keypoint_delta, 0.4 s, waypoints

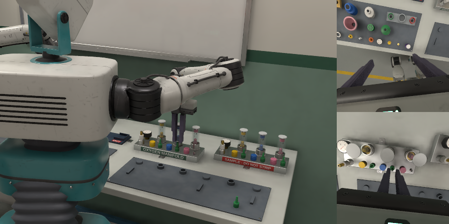R 55 594 1336, 0 100 0, 92 0 -40, 16. L -405 428 1228, 0 100 0, 100 0 -9, 128. Base. Camera 1435, 1 34 94, 100 -3 0

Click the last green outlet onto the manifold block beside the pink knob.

R531483440489500508510500491 L500500500 B500500500
